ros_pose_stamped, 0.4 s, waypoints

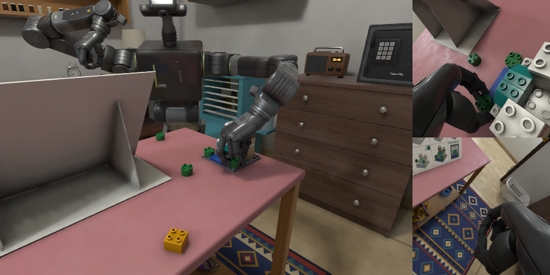R 356 -240 233, 0 0 -100, 87 -50 0, 0, tips 18 42 104, 21 52 106, 6 44 66, -10 42 59, -22 40 54. L 644 254 29, -1 -2 -100, -30 95 -2, 23, tips 15 -26 124, 24 -64 126, 6 -64 125, -10 -42 56, -22 -42 51. Base. Camera 1223 197 317, -93 -3 -36, -3 100 0
right_pose: {position: {x: 0.3564, y: -0.2399, z: 0.2335}, orientation: {x: -0.866, y: -0.500, z: 0.001, w: 0.002}}
right_gripper: {position: 0.0000}
right_thumb: {thumb_x: 0.0177, thumb_y: 0.0420, thumb_z: 0.1036}
right_index: {index_x: 0.0207, index_y: 0.0521, index_z: 0.1058}
right_middle: {middle_x: 0.0064, middle_y: 0.0442, middle_z: 0.0662}
right_ring: {ring_x: -0.0099, ring_y: 0.0416, ring_z: 0.0590}
right_little: {little_x: -0.0215, little_y: 0.0402, little_z: 0.0536}
left_pose: {position: {x: 0.6445, y: 0.2540, z: 0.0292}, orientation: {x: 0.152, y: -0.988, z: 0.009, w: 0.008}}
left_gripper: {position: 0.0229}
left_thumb: {thumb_x: 0.0150, thumb_y: -0.0259, thumb_z: 0.1241}
left_index: {index_x: 0.0243, index_y: -0.0640, index_z: 0.1257}
left_middle: {middle_x: 0.0058, middle_y: -0.0635, middle_z: 0.1247}
left_ring: {ring_x: -0.0104, ring_y: -0.0425, ring_z: 0.0560}
left_little: {little_x: -0.0221, little_y: -0.0416, little_z: 0.0507}
base: {forward: 0.0000, left: 0.0000, turn_left: 0.000}

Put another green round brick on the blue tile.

right_pose: {position: {x: 0.3575, y: -0.2402, z: 0.2331}, orientation: {x: -0.866, y: -0.500, z: 0.002, w: 0.001}}
right_thumb: {thumb_x: 0.0179, thumb_y: 0.0442, thumb_z: 0.1029}
right_index: {index_x: 0.0203, index_y: 0.0499, index_z: 0.1051}
right_middle: {middle_x: 0.0065, middle_y: 0.0444, middle_z: 0.0615}
right_ring: {ring_x: -0.0099, ring_y: 0.0435, ring_z: 0.0556}
right_little: {little_x: -0.0218, little_y: 0.0422, little_z: 0.0506}
left_pose: {position: {x: 0.6432, y: 0.2538, z: 0.0136}, orientation: {x: 0.151, y: -0.988, z: 0.008, w: 0.010}}
left_gripper: {position: 0.0083}
left_thumb: {thumb_x: 0.0190, thumb_y: -0.0610, thumb_z: 0.1093}
left_index: {index_x: 0.0209, index_y: -0.0432, index_z: 0.1177}
left_middle: {middle_x: 0.0050, middle_y: -0.0481, middle_z: 0.1172}
left_ring: {ring_x: -0.0106, ring_y: -0.0425, ring_z: 0.0561}
left_little: {little_x: -0.0218, little_y: -0.0416, little_z: 0.0506}
base: {forward: 0.0000, left: 0.0002, turn_left: 0.000}
